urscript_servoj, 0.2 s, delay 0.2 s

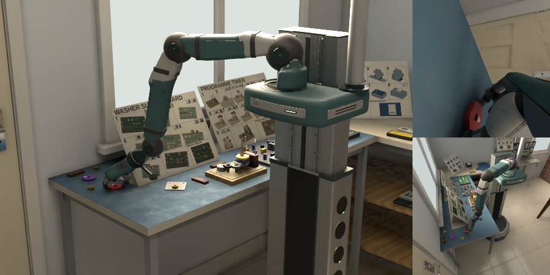R joints 63 84 85 -41 -53, 321 -548 794, -25 -57 -78, 92 -39 0, 32, tips 15 13 125, 15 77 126, 6 43 74. Torso joints 826. Base. Camera 1496 1144 1625, -66 -68 -31, -72 70 -1
servoj([1.0969, 1.4653, 1.4894, -0.7098, -0.9253])
rq_move(170)
set_thumb([0.015, 0.013, 0.125])
set_index([0.015, 0.077, 0.126])
set_middle([0.006, 0.043, 0.074])
set_torso([0.826])
set_base([0.000, 0.000, 0.0000])

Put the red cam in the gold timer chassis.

servoj([1.1122, 1.4274, 1.4478, -0.5069, -0.6707])
rq_move(211)
set_thumb([0.015, 0.017, 0.124])
set_index([0.015, 0.074, 0.125])
set_middle([0.006, 0.043, 0.071])
set_base([0.000, 0.000, -0.0001])
